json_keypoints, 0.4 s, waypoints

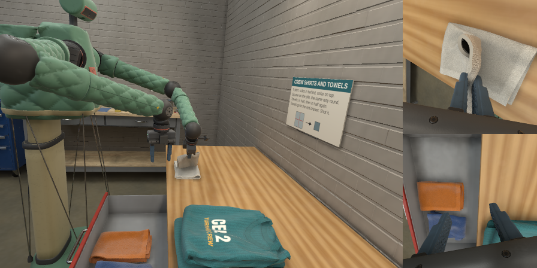R 534 -477 1023, 0 0 -100, 97 24 0, 60. L 694 -144 921, 0 54 -84, 0 -84 -54, 8. Base. Camera 542 -1461 1387, 16 96 -24, 99 -14 7
{"right": {"points": [534.7, -477.4, 1143.1, 495.7, -486.6, 1023.2, 573.1, -467.2, 1023.0]}, "left": {"points": [694.0, -209.0, 1022.0, 694.1, -155.8, 913.5, 694.2, -132.0, 928.9]}, "base": [0.0, 0.0, 0.000]}

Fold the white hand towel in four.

{"right": {"points": [534.7, -478.4, 1142.7, 495.6, -487.4, 1022.7, 573.0, -468.1, 1022.6]}, "left": {"points": [693.8, -210.2, 1021.1, 693.9, -155.6, 913.6, 694.0, -134.9, 926.9]}}
